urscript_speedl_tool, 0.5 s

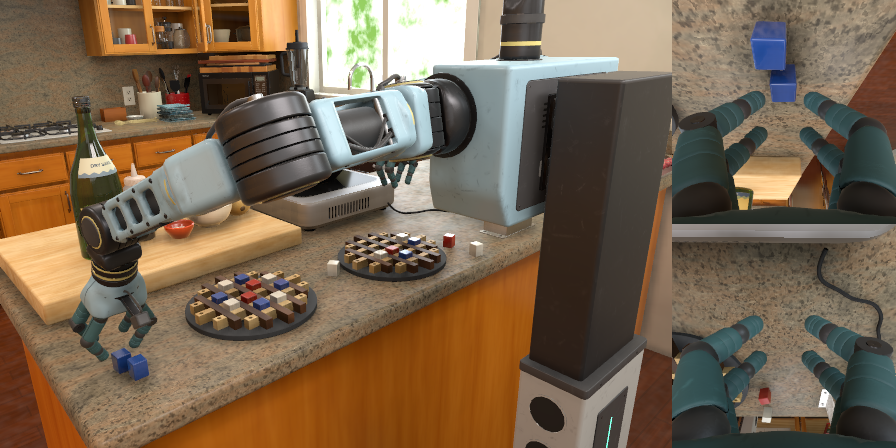R 153 349 1391, 0 100 0, 74 0 67, 34, tips 19 -25 131, 19 25 131, -19 25 131, -19 -25 131. L -352 422 721, -26 93 27, -72 0 -70, 32, tips 18 24 131, 19 -24 131, -19 -24 131, -19 23 131. Base. Camera 469, -1 32 95, 100 2 0

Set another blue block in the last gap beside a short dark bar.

speedl(in_tool([0.000, 0.000, 0.000, 0.00, 0.00, 0.00]), a=5) # right
rq_move(177) # right
set_thumb([0.000, 0.000, 0.000]) # right
set_index([0.000, 0.000, 0.000]) # right
set_middle([0.000, 0.000, 0.000]) # right
set_ring([0.000, 0.000, 0.000]) # right
speedl(in_tool([0.004, -0.001, 0.010, 0.00, 0.00, 0.00]), a=5) # left
rq_move(182) # left
set_thumb([0.000, 0.000, 0.000]) # left
set_index([0.000, 0.000, 0.000]) # left
set_middle([0.000, 0.000, 0.000]) # left
set_ring([0.000, 0.000, 0.000]) # left
set_base([0.000, 0.000, 0.000])
